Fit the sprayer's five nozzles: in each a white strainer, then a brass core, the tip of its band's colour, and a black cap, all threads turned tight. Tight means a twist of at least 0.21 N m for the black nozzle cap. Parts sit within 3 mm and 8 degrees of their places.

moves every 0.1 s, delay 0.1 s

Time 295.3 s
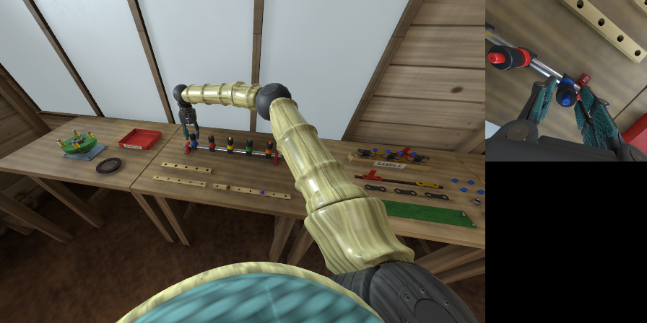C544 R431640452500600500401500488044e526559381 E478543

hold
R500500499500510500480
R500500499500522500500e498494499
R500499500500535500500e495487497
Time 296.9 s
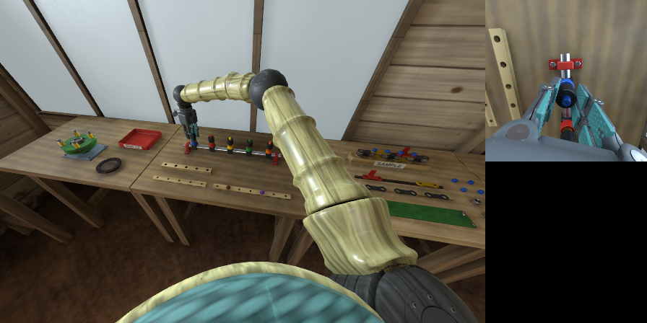C544 R431640452500600501557499582030e521548378 E478543

R500500499499552500500e492490495
R500500499499552500500
R500500499499553500500
R500500499499553500500
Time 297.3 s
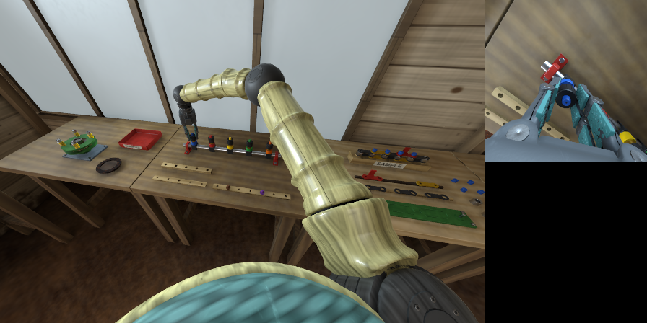C544 R431640452500600501599500517030e517544376 E478543

R500500498499553500500
R500500498499553500500e490490494
R500500498499553500500
R500500498499554500500
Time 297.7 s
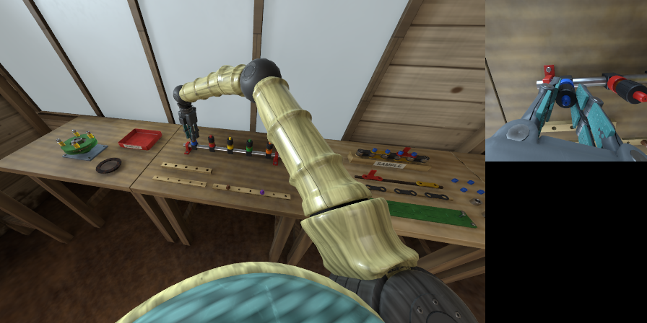C544 R431640452500600500581500441030e514540374 E478543

R500501499499555500500
R500501499499553500500
R500501499499543499500e496499497
R500500499499528499514e503504502
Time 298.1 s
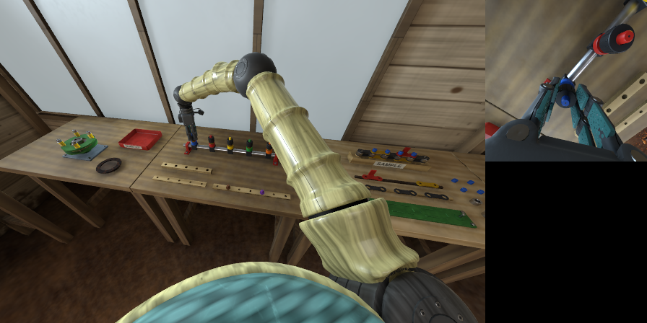C544 R431640452499600501512501401030e510537372 E478543

R500500499499505500500
R500500499500484500500
R500499500500465500500
R499499500500453500500
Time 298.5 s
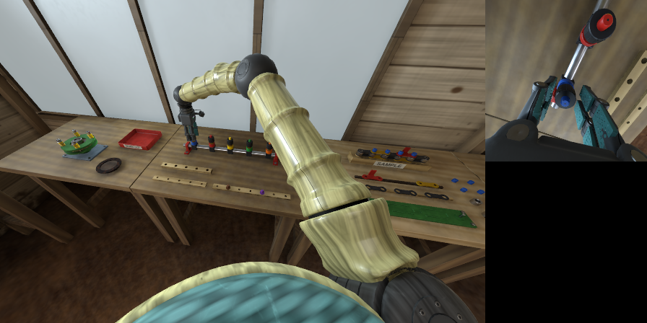C544 R431640452500600500500500400044e511538372 E478543

R500500500500449500500
R500501499500448500500
R500499500500448501500
R500499500500448501500
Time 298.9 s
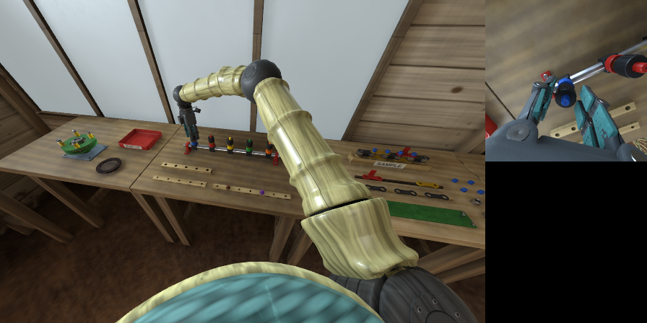C544 R431640452500600500568500427044e516542375 E478543

R500500500500448500500
R500500500501448500500
R500500500501448500500e506506503
R500500499500448500500
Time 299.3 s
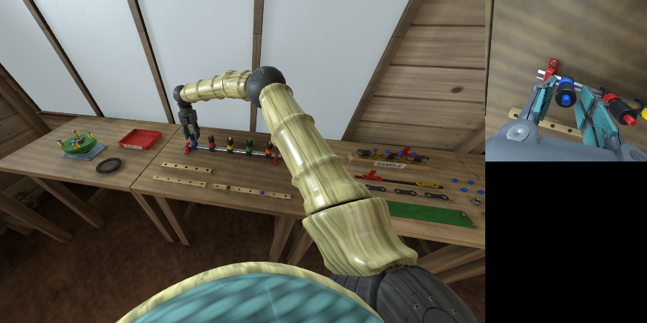C544 R431640452500600500600500496044e520547377 E478543

R499499499500448500500
R500499500500447500500
R500500500500448500500
R500500500500448500500
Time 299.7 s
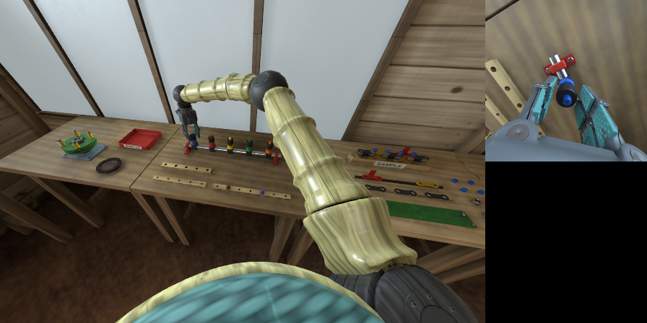C544 R431640452500600500572500569044e522550379 E478543

R499500500500448500500e504506501
R499500500500448501500
R500500499500448500500
R501500499500448500500
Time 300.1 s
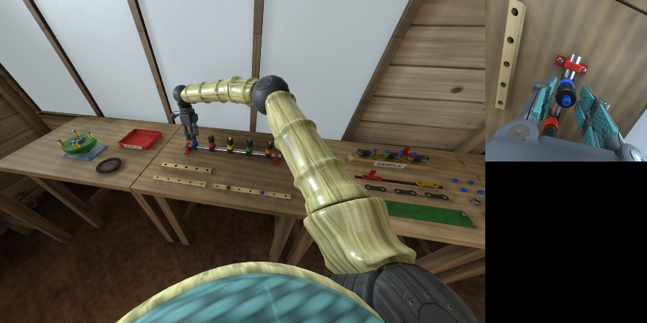C544 R431640452500600500502500600044e524553380 E478543

R500499500500448500500
R500499500500448500500
R499500500501448500500
R500500499500448500500
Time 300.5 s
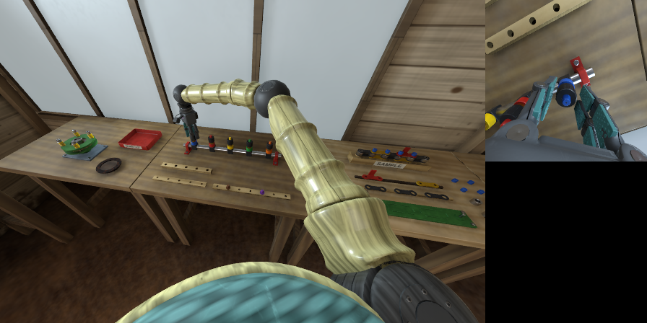C544 R431640452500600500431500572044e525557381 E478543

R500499500500448500500e502503500
R499499500500448500500
R499499499500447500500
R500500500500450500500
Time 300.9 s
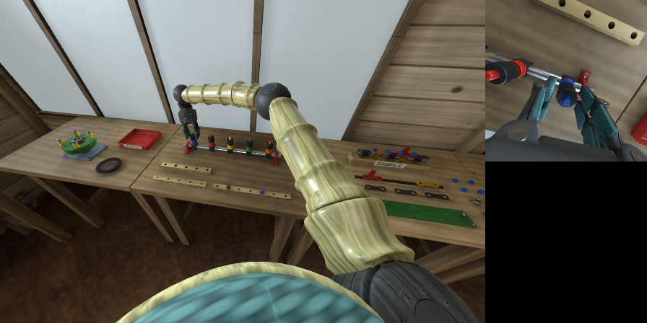C544 R431640452500600500400500501044e526559381 E478543

R501501500500460500500
R500500500501472500500
R499499500501486500500
R499499499500496500500
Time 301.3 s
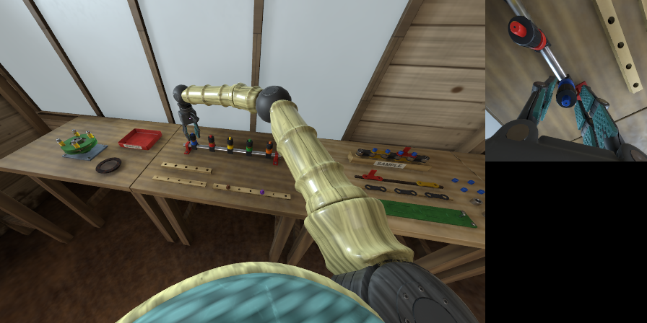C544 R431640452500600500417500444044e527561382 E478543

hold
hold
R500500500500509500480
R500500500500520500500
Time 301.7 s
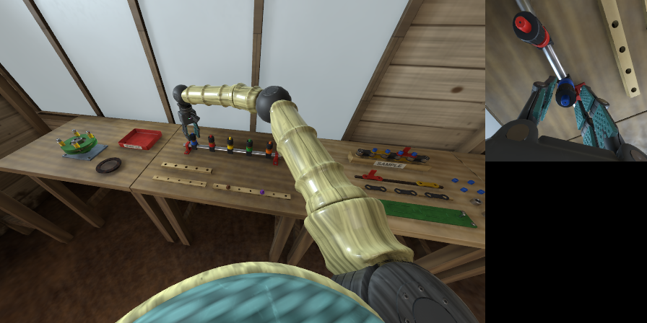C544 R431640452500600500420500441044e527561382 E478543

R500499500500534500500
R500499499500546500500
R500499499500551500500
R500500499500552500500
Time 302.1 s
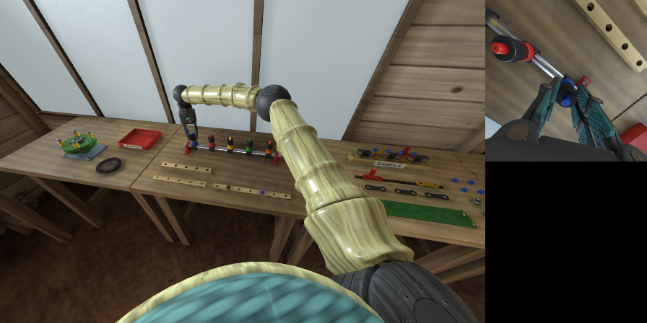C544 R431640452500600500401500485030e527560381 E478543

R500500499500552500500e497491498
R500500499500552500500
R500500499500552500500
R500500499500552501500
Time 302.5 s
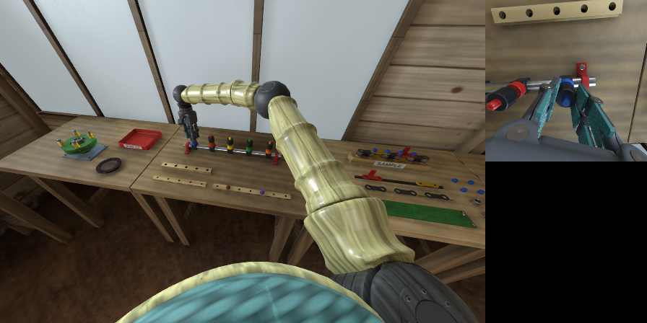C544 R431640452500600500420500559030e525557381 E478543

R500500499500552501500
R500500499500552500500
R500500499499552500500
R500500499499552500500
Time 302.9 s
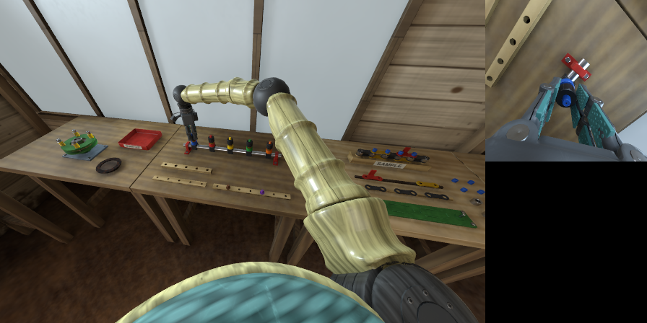C544 R431640452500600500485500599030e524554380 E478543

R500500499500552500500e495490497
R500500499499552500500
R500500499499552500500
R500500499499552500500
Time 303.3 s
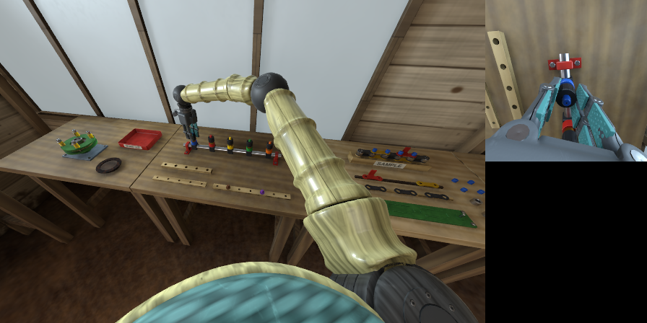C544 R431640452500600500560500580030e522551379 E478543

R500500499499552500500
R500501499499551500500
R500501499499545500500
R500501499499539500500e494492496
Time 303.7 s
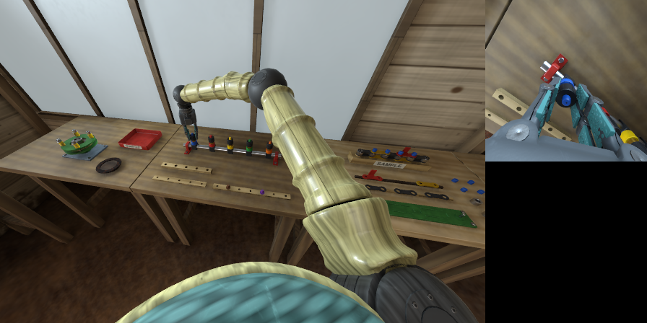C544 R431640452500600500599500515030e520547378 E478543

R500501499499532500500
R500501499500526500500
R500501499500521500500
R500501499500517500500
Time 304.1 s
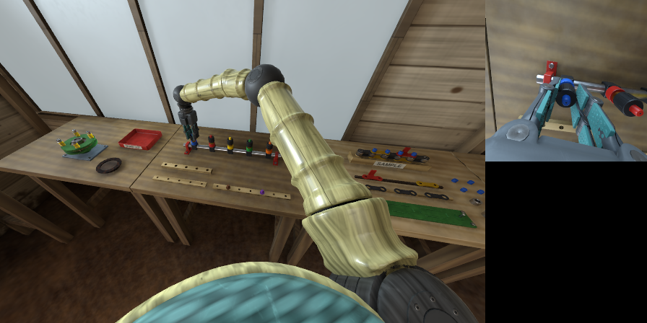C544 R431640452500600500594500465030e518545376 E478543

R500501499500516500500
R500501499500516500500
R500501499500516500500
R500501499500515500500
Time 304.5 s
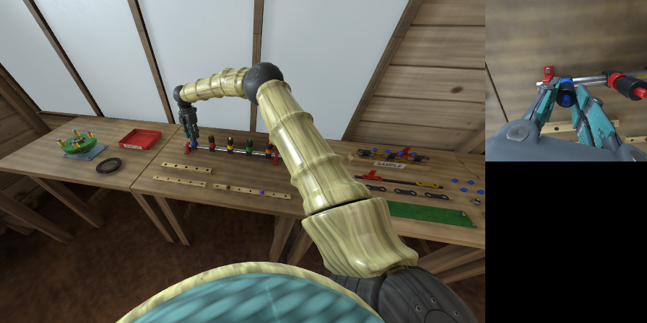C544 R431640452500600500582500442030e517543376 E478543

R500501499500515500500
R500501499499516500500
R500501499499516500500
R500501499500516500500
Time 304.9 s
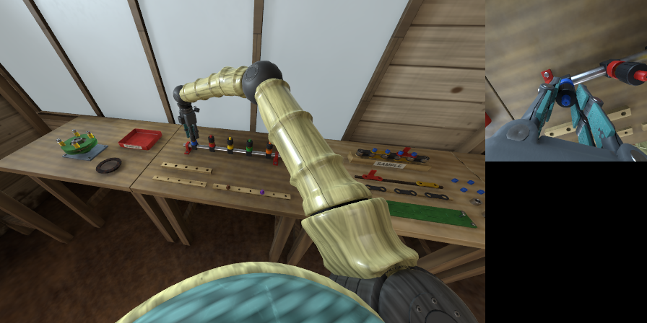C544 R431640452500600500566500425030e516542375 E478543

R500500500500497500500
hold
hold
hold
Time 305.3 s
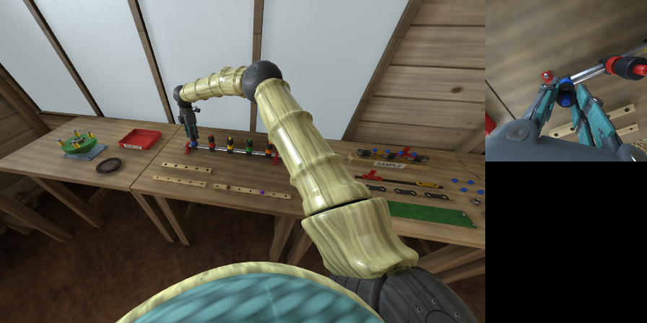C544 R431640452500600500562500422030e516542375 E478543

hold
R500500500500504500500
R500500500500508500500
R500500500500510500500
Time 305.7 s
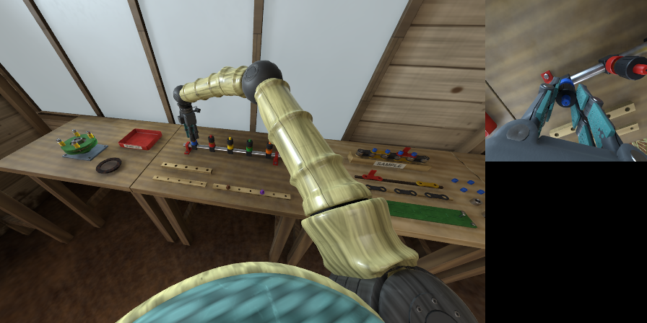C544 R431640452500600500560500420030e516542375 E478543

R500500500500509500500
hold
hold
R500499500500502500514
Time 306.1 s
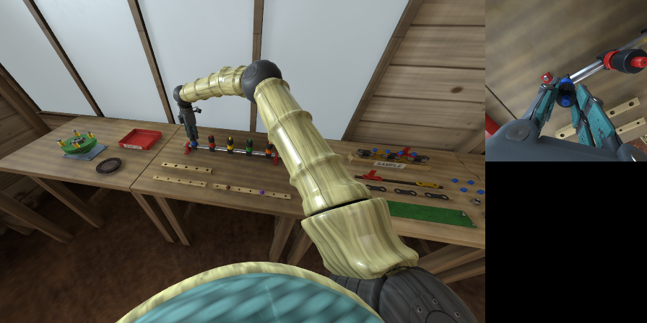C544 R431640452500600500553500415030e515542375 E478543

R500498500
hold
R500498499
R500493499
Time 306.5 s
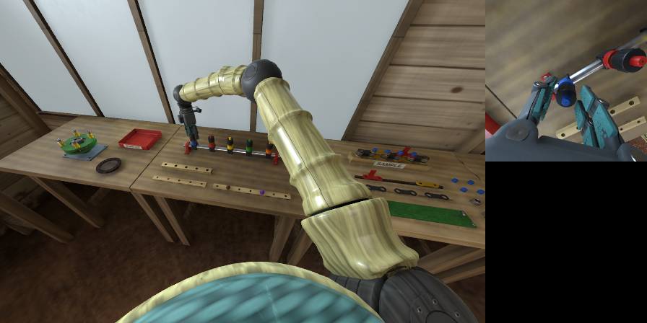C544 R431640452500600500552500415044e515542375 E478543

R500487500
R500480500
R499474498
R498468493
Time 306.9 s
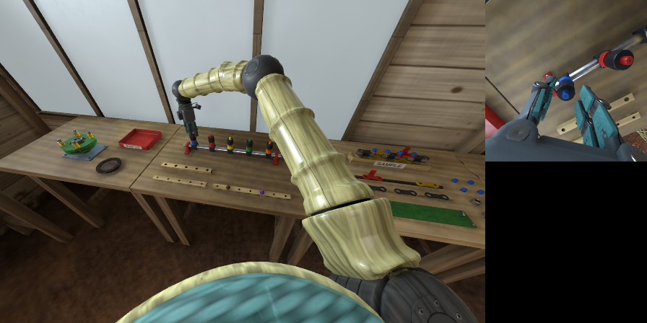C544 R431633452500600500552500415044e516539374 E478543

R498464486
R497463480
R496467476
R496474477
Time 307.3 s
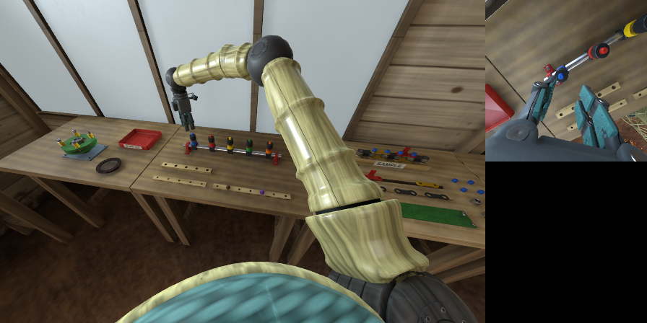C544 R430618445500600501552501415044e519528371 E478543

R496481480e503479491
R497488485
R498493491
R499497496
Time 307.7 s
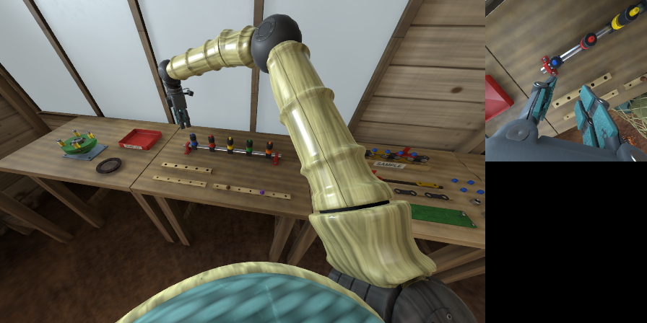C544 R428610438500600501552501415044e521519368 E478543

R500499499
hold
hold
hold
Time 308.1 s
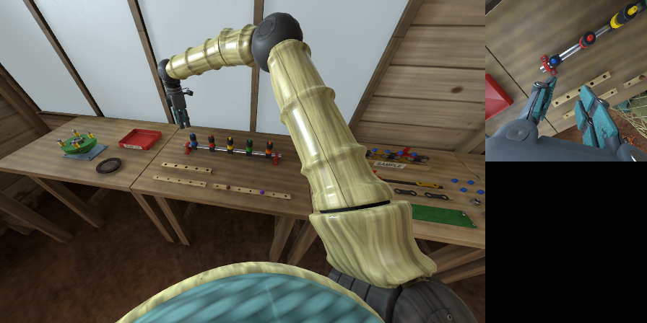C544 R428610437500600500552500415044e522518367 E478543

hold
hold
hold
hold
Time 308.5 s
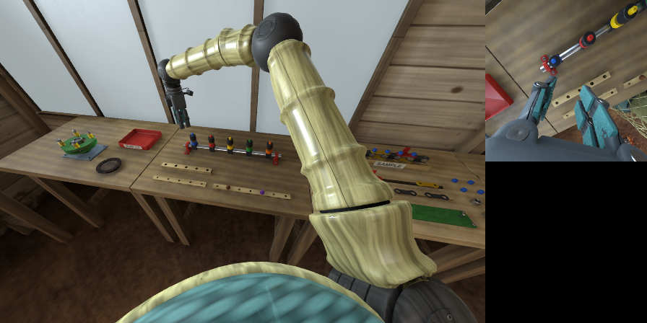C544 R428610437500600500552500415044e522518367 E478543

hold
hold
hold
hold
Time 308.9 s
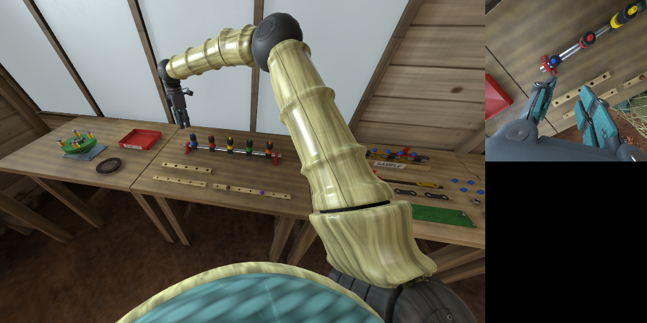C544 R428610437500600500552500415044e522518367 E478543

done
